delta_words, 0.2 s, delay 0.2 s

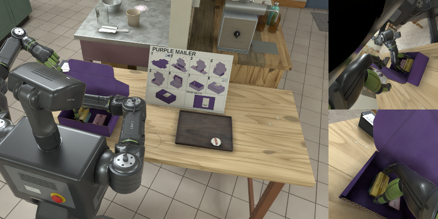R -353 1003 982, 1 100 1, 19 -1 98, 77, tips 15 -1 126, 24 91 127, 6 91 125, -10 43 56, -22 42 51. L -467 836 1088, 55 83 0, -61 41 68, 55, tips 15 -12 124, 24 -82 125, 7 -82 125, -10 -40 67, -21 -39 59. Base. Camera 1051, 3 70 71, 100 -5 0

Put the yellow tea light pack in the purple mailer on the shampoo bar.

R right 0 open 1t500498500i500502500m500502500r500500500l501500501 L right 0 tipaway 0 close 1t500500500i500501500m500500501r500500501l500500500 B500500500
